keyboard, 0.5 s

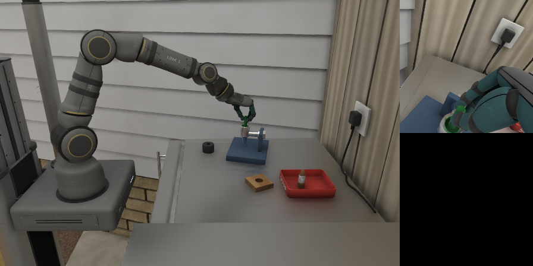R 148 369 992, 17 92 35, 96 -7 -29, 4, tips 12 31 105, 17 49 106, 3 46 105. Base. Camera 501, -1 39 92, 100 1 0

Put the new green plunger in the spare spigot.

> f1 w1 e1 x4 thumb -1 -8 3 index 0 7 3 middle -1 2 1
